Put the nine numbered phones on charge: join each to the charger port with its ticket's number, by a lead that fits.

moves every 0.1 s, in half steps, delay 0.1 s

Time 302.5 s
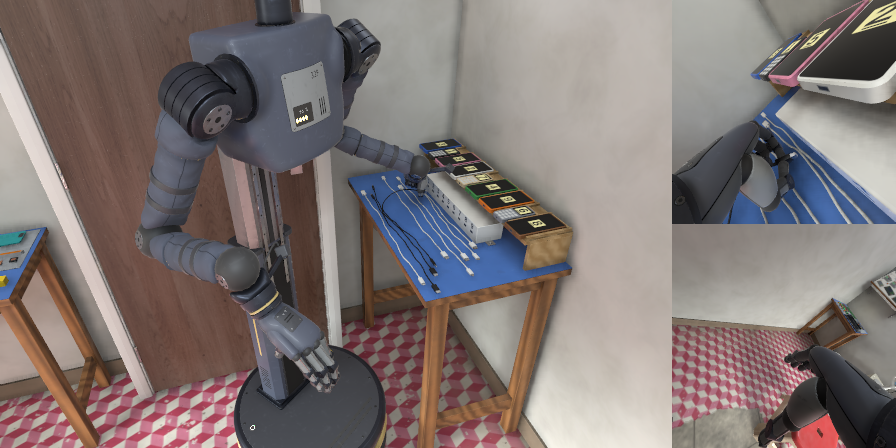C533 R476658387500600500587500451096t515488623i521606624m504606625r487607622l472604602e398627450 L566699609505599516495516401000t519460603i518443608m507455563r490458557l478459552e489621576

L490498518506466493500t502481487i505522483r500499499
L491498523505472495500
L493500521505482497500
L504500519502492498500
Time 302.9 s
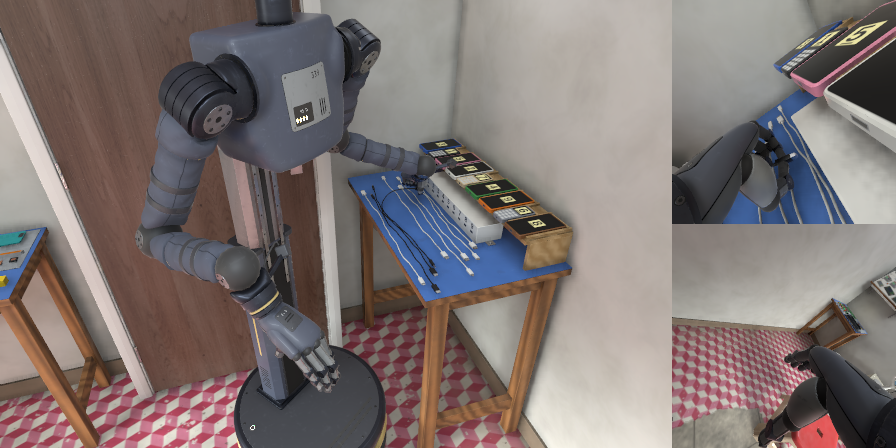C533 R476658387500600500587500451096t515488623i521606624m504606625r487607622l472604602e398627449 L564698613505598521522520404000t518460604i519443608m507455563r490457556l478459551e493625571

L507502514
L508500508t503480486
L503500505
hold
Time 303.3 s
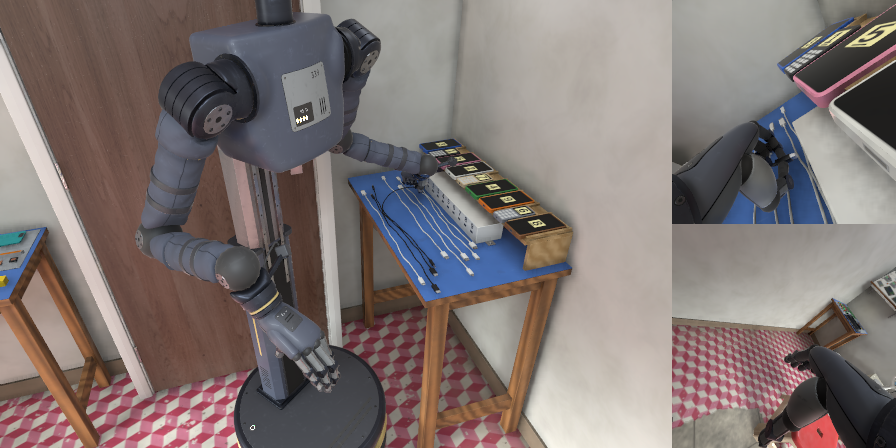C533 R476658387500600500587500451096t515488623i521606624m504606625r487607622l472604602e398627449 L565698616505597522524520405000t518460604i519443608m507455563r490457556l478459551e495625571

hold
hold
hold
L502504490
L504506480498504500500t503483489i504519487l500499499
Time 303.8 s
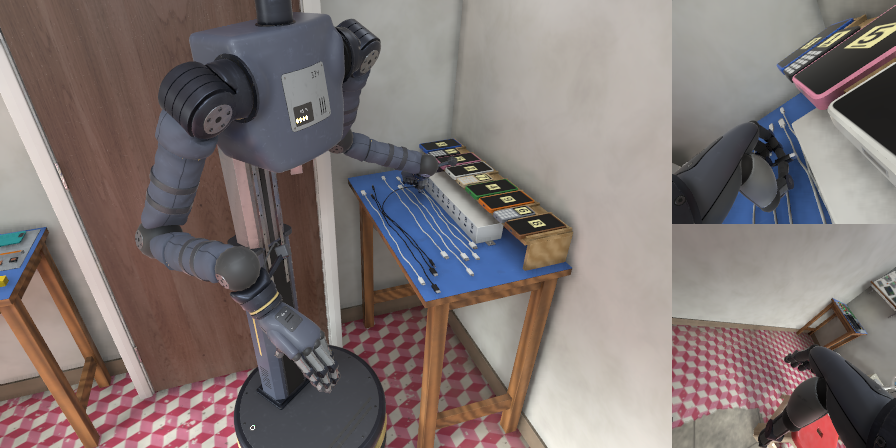C533 R476658387500600500587500451096t515488623i521606624m504606625r487607622l472604602e398627449 L565699615505597522524520405000t518460604i519443608m507455563r490457556l478459551e495626571

L504506480494514501500t503487492i503515490m500500499
L503506488491524504500t502490494i502513492e481484520
L500512490491524504500t502492495i502511493
L502516490493516503500t501493496i501510494
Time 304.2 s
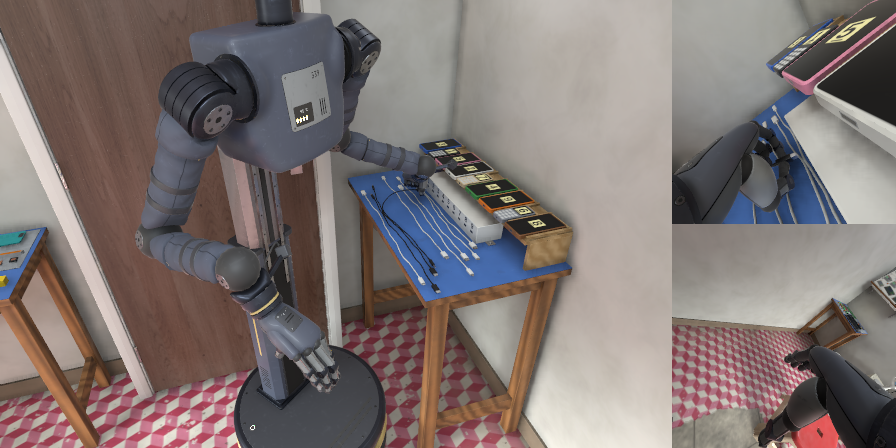C533 R476658387500600500587500451096t515488623i521606624m504606625r487607622l472604602e398627449 L566700612506598517512516402000t519461604i521443608m507455562r490457556l478458550e493624572

L502520490496508501500t501494497i500509495
L501518496t501494497i501508495
L495510497i501507496
L488504497t501495497
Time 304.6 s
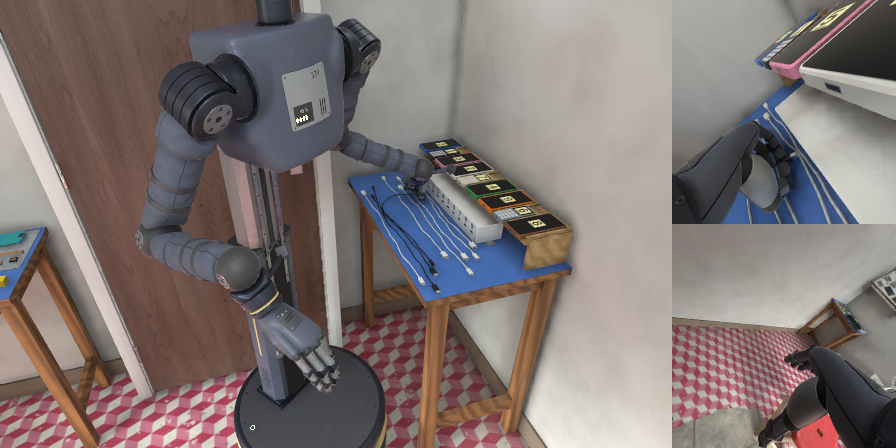C533 R477658387500600500587500451096t515488623i521606624m504606625r487607622l472604602e398627450 L566704611506599514506514401000t519462604i519444608m507455562r490457556l478458550e492624573

L482500496i501506496m500500501
L482500496
L488500497
Lt501495498
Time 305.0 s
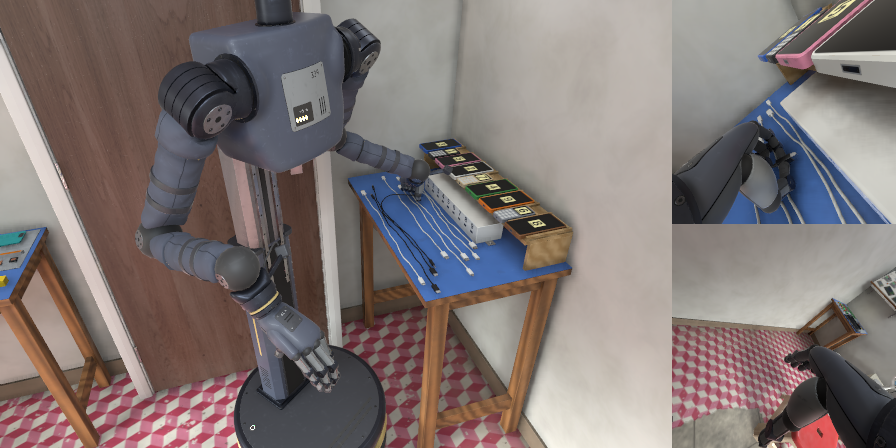C533 R476658387500600500587500451096t515488623i521606624m504606625r487607622l472604602e398627450 L563704610506599514507514401000t520462604i519443608m507455563r490457556l478458550e490624572

hold
L500500500
Li501506497
hold
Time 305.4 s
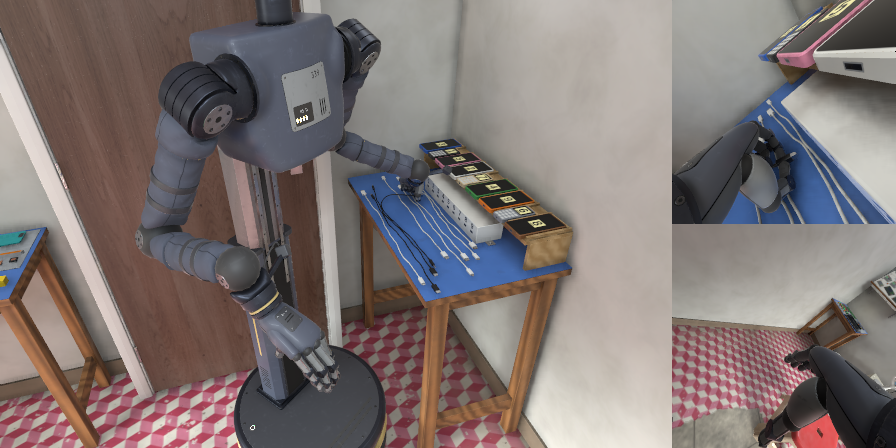C533 R476658387500600500587500451096t515488623i521606624m504606625r487607622l472604602e398627450 L563704610506599514507514401000t520462604i519443608m507455563r490457556l478458550e489624572

Lt500497499i500504498
L508498502t500499499i500502499
L514498503t500501500i500499500
L512496501t500502500i500498500
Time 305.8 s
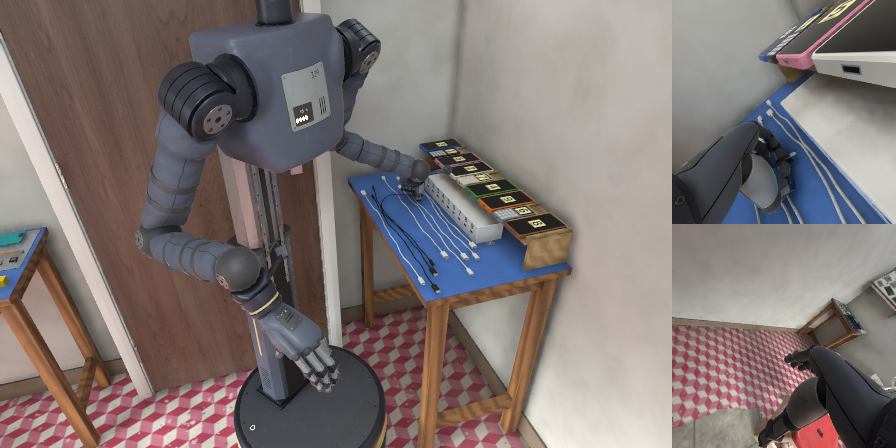C533 R476658387500600500587500451096t515488623i521606624m504606625r487607622l472604602e398627450 L564704610506599514507514401000t520463604i519443609m507455563r490457556l478458550e491624572

L505498497t500504502i500497500
L500498492t500505501i500496499
L498498489t499506501i499494499m500501505r500500503l500502503
L501498488m500501506r500501504
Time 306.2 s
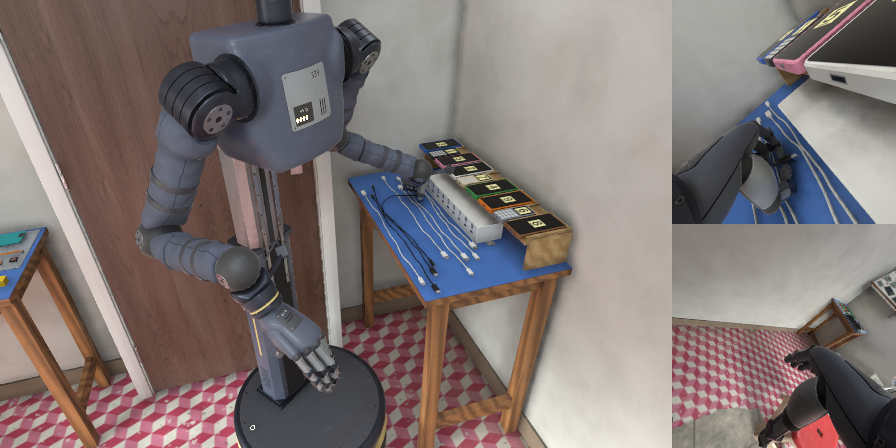C533 R476658387500600500587500451096t515488623i521606624m504606625r487607622l472604602e398627450 L565703609506599514507514401005t520467605i519439608m507455563r490457556l478458551e491624572

L503498488500502500500t498503501m500500506r500502507l500501504
L502494492498508502500m500500506r500501504l501501503
L497486497495516505500m500501505r500500504l501502504
L482474500494522509500r500500502
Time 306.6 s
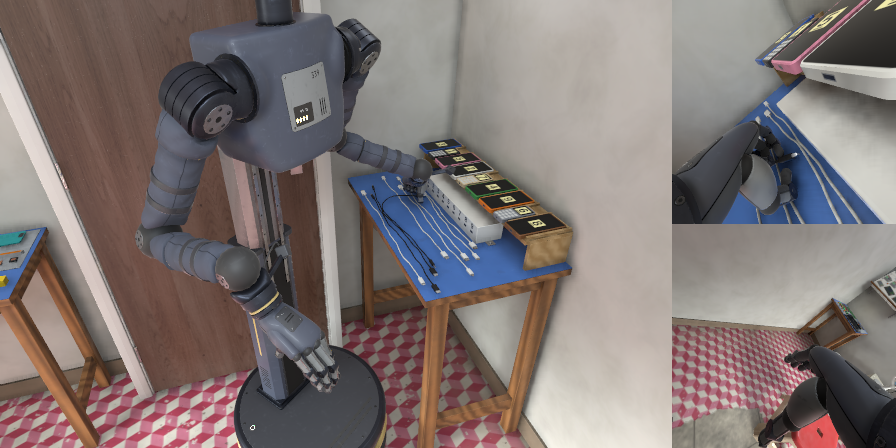C533 R477658387500600500587500451096t515488623i521606624m504606625r487607622l472604602e398627450 L565702607505599512501512401010t518471606i518435608m507456572r490459563l479461556e489623573

L467466499494524511500r500500502l501501503e457462538
L471474500494516507500r500500502
L487486501m500500501
Lr500501501l500499501
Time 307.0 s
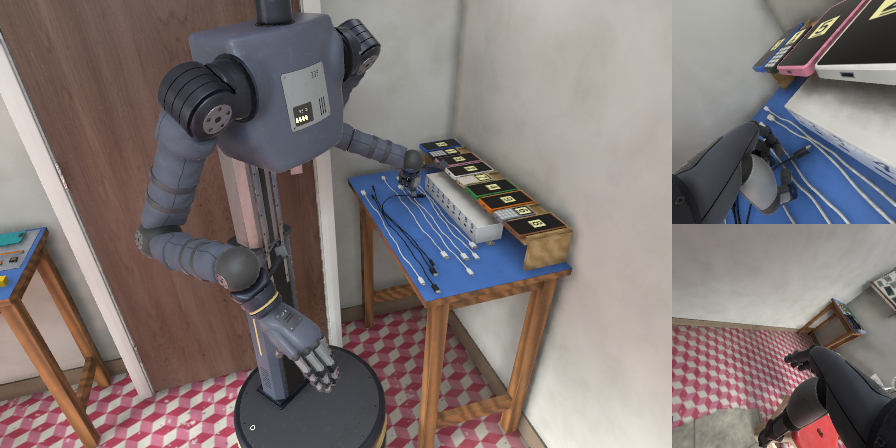C533 R476658387500600500587500451096t515488623i521606624m504606625r487607622l472604602e398627449 L560697607501600508489509401010t517471606i518435608m507457574r490459565l479462559e483618578

hold
hold
hold
L513506499502508500500t500496500i500504500
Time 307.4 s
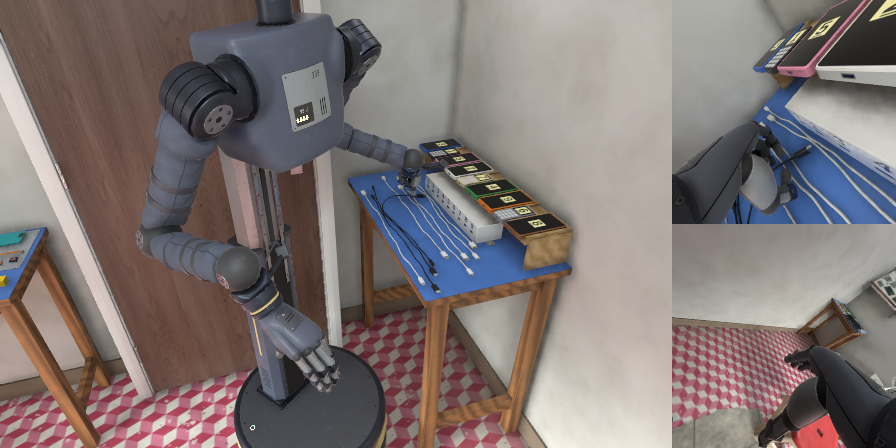C533 R477658387500600500587500451096t515488623i521606624m504606625r487607622l472604602e398627449 L560697607501600508489508401010t517471606i518435608m507457574r490460566l479461560e482617578

L523512499502516500500i500505500
L525514499500516500500t500496500
L516512500500510502500t500499499i500502499
L509508498500506500500t501491496i502509495m500500498r500500498l500500498
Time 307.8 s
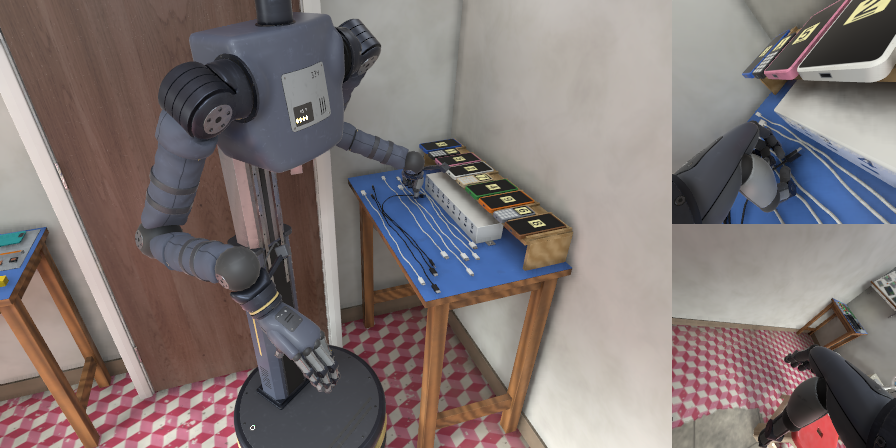C533 R477658387500600500587500451096t515488623i521606624m504606625r487607622l472604602e398627449 L564699607501600509479509403004t517466606i518439608m507457574r490460566l479461560e485618579

Lt501500500i500501500m499500500r499500500l500501500
Lt501494497i501507497m500500498r500500499l500500499
Lt499503503i499496503m500500501r500500501l500500501
Lt499503502
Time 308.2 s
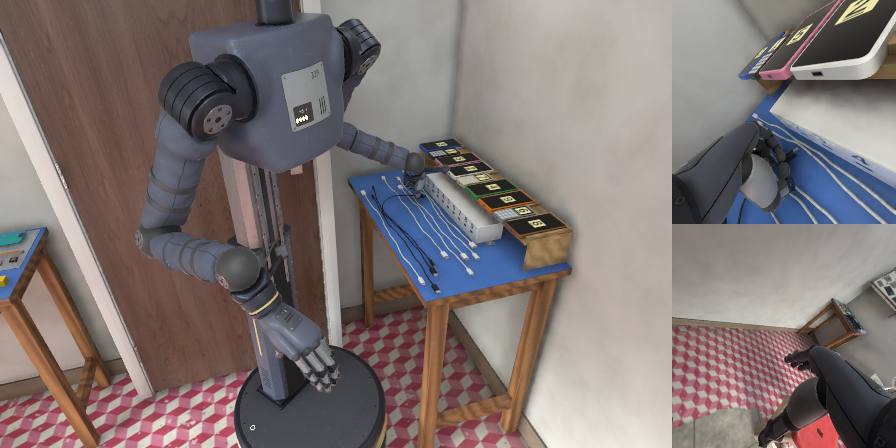C533 R476658387500600500587500451096t515488623i521606624m504606625r487607622l472604602e398627449 L564700607502600509478509403000t518462604i519445605m506457573r490460565l479461559e485618579

hold
hold
L500504500
L500510502
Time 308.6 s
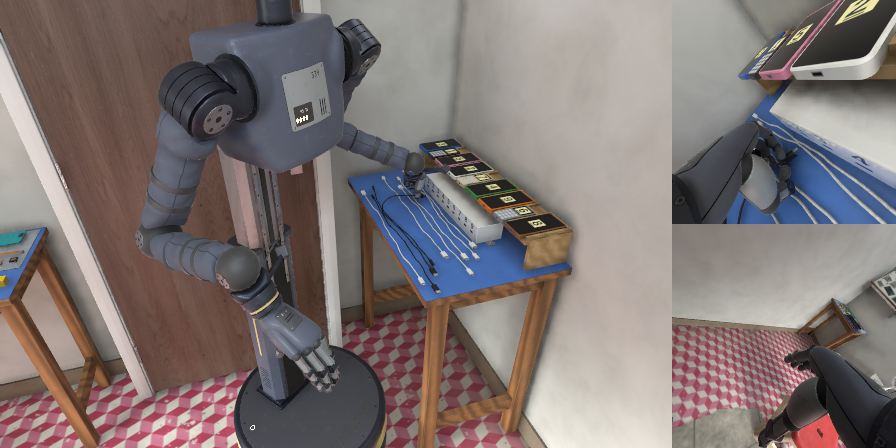C533 R476658387500600500587500451096t515488623i521606624m504606625r487607622l472604602e398627449 L564700607502600509478509403002t517466606i518440608m506457574r490460566l479461559e485618579

L501508504
L502504509
L501504513
L501506513
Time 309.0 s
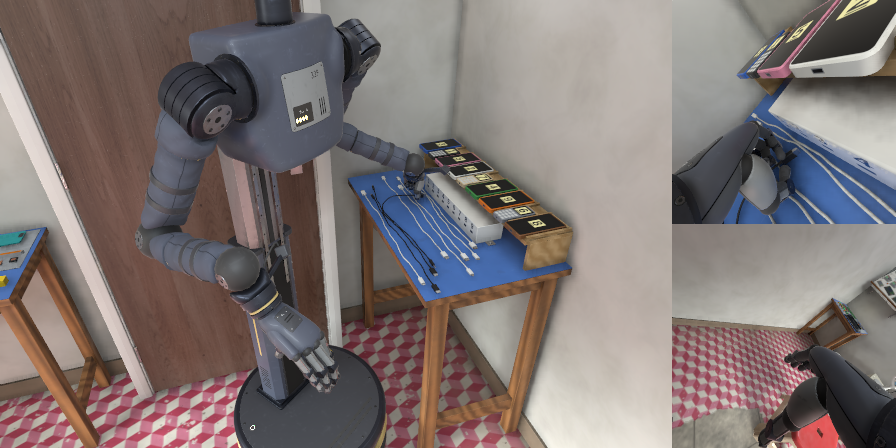C533 R476658387500600500587500451096t515488623i521606624m504606625r487607622l472604602e398627450 L565701608502600509478509403002t517466606i518441607m506457574r490460566l479461559e486618579

L501508513
L502508511
L500510508i499498502
L502506511
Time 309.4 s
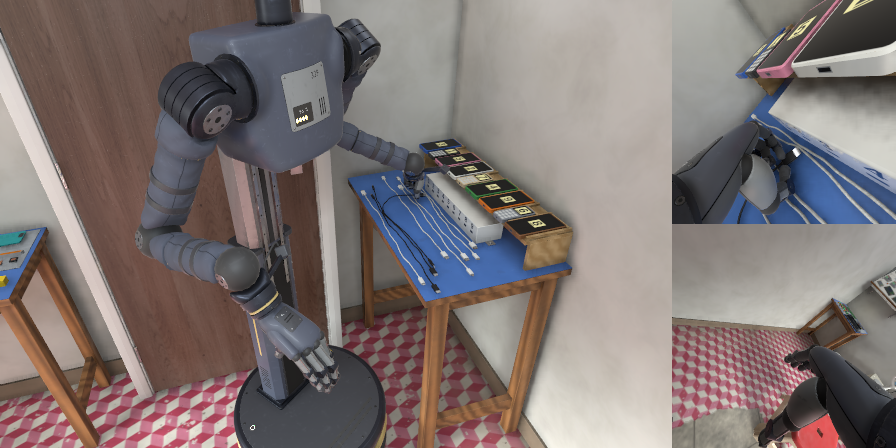C533 R476658387500600500587500451096t515488623i521606624m504606625r487607622l472604602e398627450 L565702611502600509478509403002t517466606i518441608m506457574r490460566l479461559e487618580

L502502511
L502502511i500499501
L502504509
L502504509
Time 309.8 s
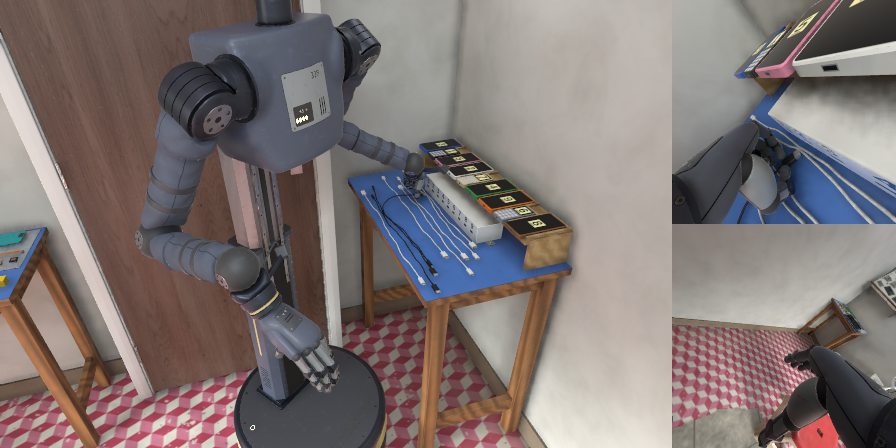C533 R476658387500600500587500451096t515488623i521606624m504606625r487607622l472604602e398627450 L565703613502600509478509403003t517466606i518440608m506457574r490460566l479461559e488618580

L501504506i500501499
L501506504
L500506502
L500508502t500499500
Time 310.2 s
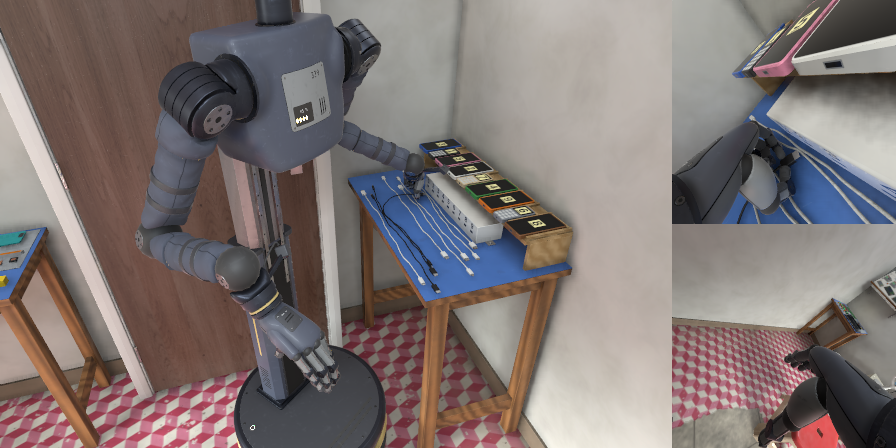C533 R476658387500600500587500451096t515488623i521606624m504606625r487607622l472604602e398627449 L565704614502600509478509403003t517466606i518440608m506457574r490460566l479461559e488618580

L500510500
L500510500
hold
hold
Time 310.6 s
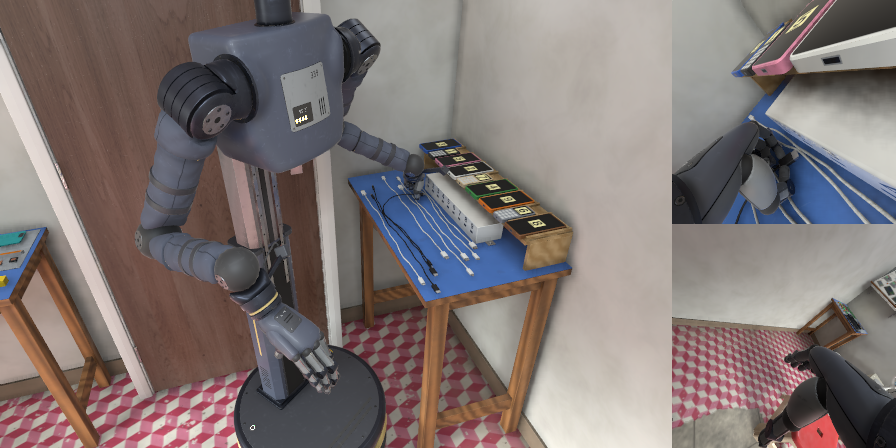C533 R476658387500600500587500451096t515488623i521606624m504606625r487607622l472604602e398627450 L566704614502600509478509403003t517466605i518440607m506457574r490460566l479461559e489618580

Lt501497500i501503499m500500499r500500499l500500499
Lt501494498i501506497m500500497r500500497l501500497
Lt501493497i501508496
Li501507497m500500497r500500497l501499497
Lm500500497r500500497l501499498
R502488502e500488500 L500496502m500500497l500500498e505488503
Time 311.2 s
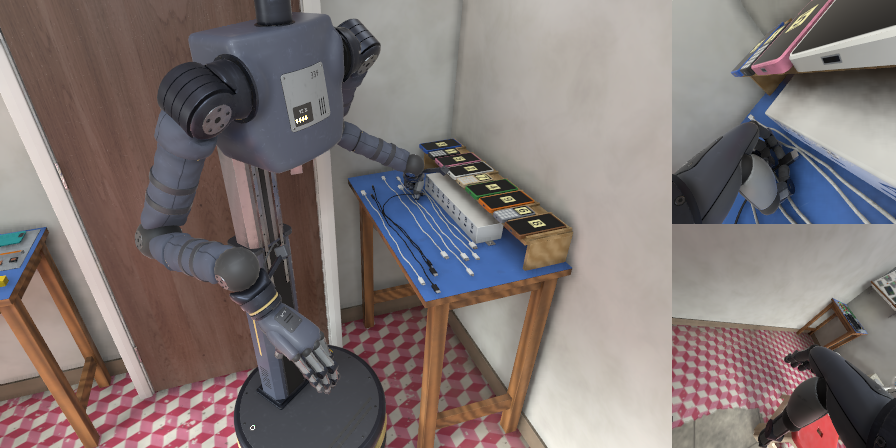C533 R476658387500600500587500451096t515488623i521606624m504606625r487607622l472604602e398627450 L565704614502600509478509403002t517465605i518440607m506457571r490460562l479460556e489618580

R502474500e500474500 L500482502m500500497r500500497l500500498e505472503
R500462500e500462500 L500468502e504462501
R500466500e500464500 L500466498t501495498i501506497m500500497r500499497l500499498e502464500
R498478500e500476500 L500476498t501496499i501505498m500500497l500499498e502476500
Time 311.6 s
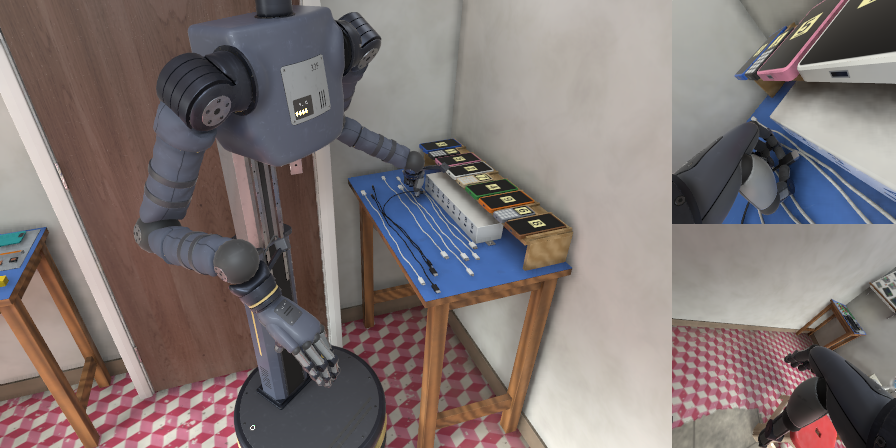C533 R477653387500600500587500451096t515488623i521606624m504606625r487607622l472604602e398622449 L565701614502600509478509403002t517465605i518441608m507457567r490460559l479460554e489613580

Li501504498m500500497e500492500
R500500500 Lt501497499m500499498r500499499l500499499
Lt500497499i500503499
Lt500498499i500502499m500499501r499498500
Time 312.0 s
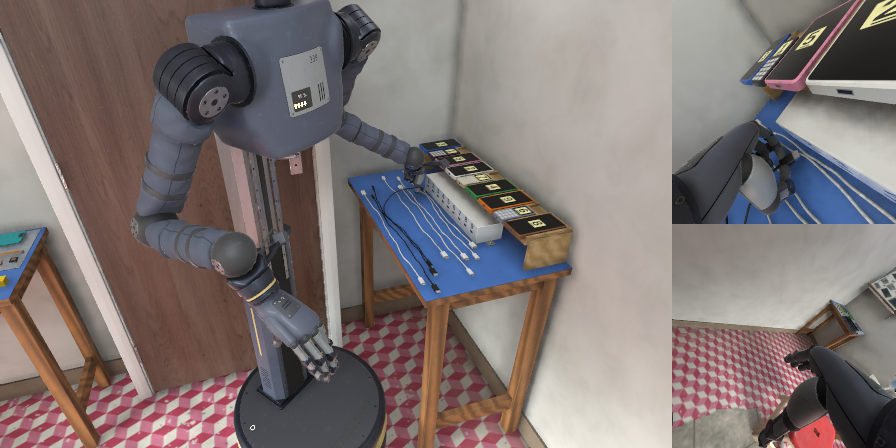C533 R476651387500600500587500451096t515488623i521606624m504606625r487607622l472604602e398619450 L565698614502600509478509403002t518466606i518441608m507456564r490459557l478459552e490611580

Lm500500502r499499501l500501501
L496498501500496500500t501492496i502508496m500500503r500500502l501501502
L491498504502490498500t502483491i503515491
L489500504505482495500t503475484i505522484m499500500
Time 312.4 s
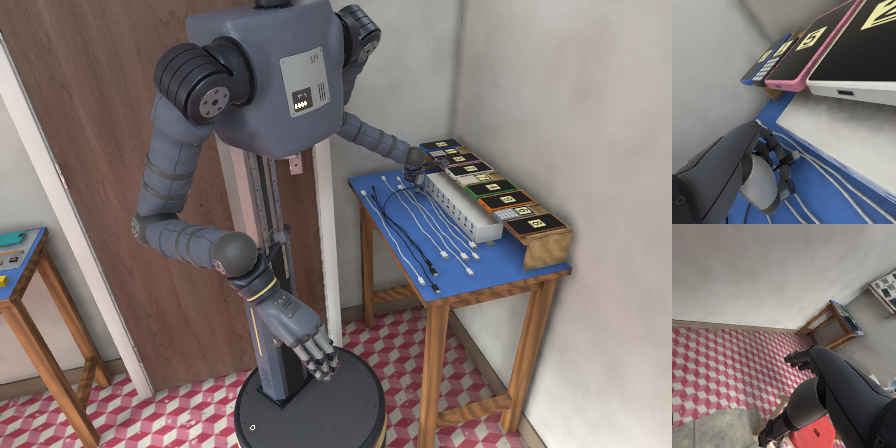C533 R476651387500600500587500451096t515488623i521606624m504606625r487607622l472604602e398620450 L565698614502600509479509403003t518466606i518441608m507456566r490458558l478459553e489611580

L491502502508474493500t503476484i504522483m500500498r500499498l500499499
L496500499510468494500t503477484i504524482m500500497
L500500500510466492500t503478486i505524482m500499498l500499498
L498502500510466492500i506525480r500499498
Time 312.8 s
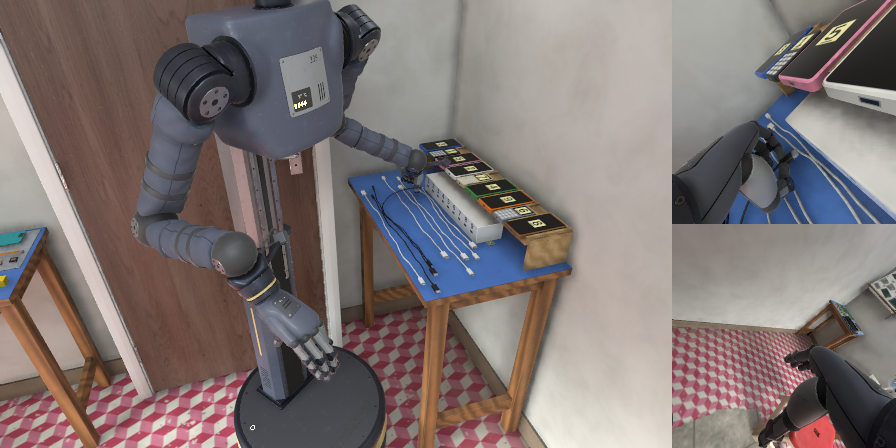C533 R476651387500600500587500451096t515488623i521606624m504606625r487607622l472604602e398620450 L564698615504599514497514401000t518462604i518440609m506456564r490457558l478459552e490614575

L498500500510466492500t503482490i505523482m500500499
L500500500508474493500
L505502503505484497500
L507504506t504481487i505521483
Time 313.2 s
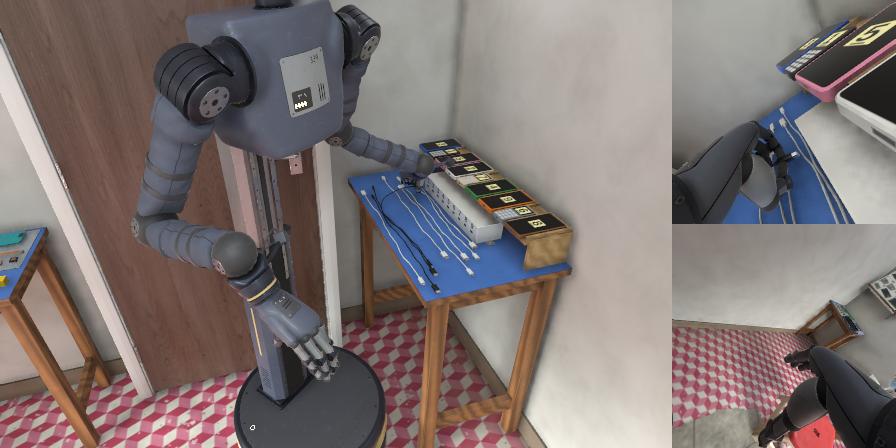C533 R476651387500600500587500451096t515488623i521606624m504606625r487607622l472604602e398620450 L564698615505597522522521405000t517460604i519443607m506455563r490457556l478458551e496619568

L507502506500498500500
hold
hold
hold
